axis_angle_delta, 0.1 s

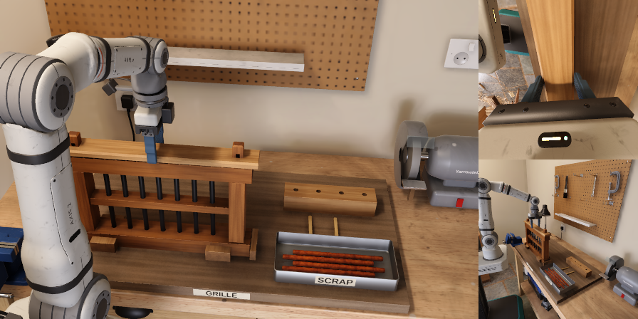R 439 15 309, 0 0 -100, 97 23 0, 58. Camera -455 -477 1001, 77 26 -58, 32 -95 1

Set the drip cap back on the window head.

position: 0.0 0.0 -0.4; rotation: -0.39 -0.21 -0.90 0.3; gripper: 4.8
